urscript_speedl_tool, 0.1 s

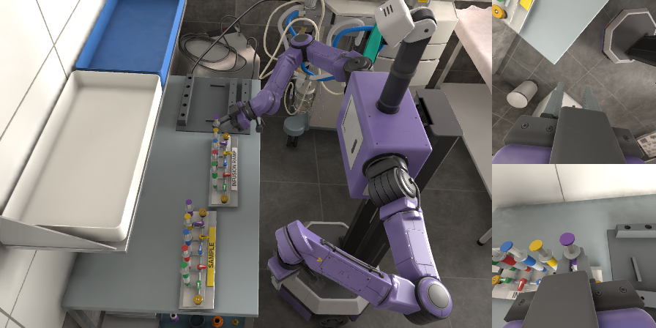R -66 1039 1006, -85 50 -16, -19 0 98, 15. L 139 998 423, 0 100 0, 86 0 52, 38. Camera 1159, 3 78 63, 100 -4 0

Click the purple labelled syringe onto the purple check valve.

speedl(in_tool([0.000, 0.000, 0.000, 0.00, 0.00, 0.00]), a=5) # right
rq_move(255) # right
speedl(in_tool([0.000, 0.000, 0.000, 0.00, 0.00, 0.00]), a=5) # left
rq_move(152) # left
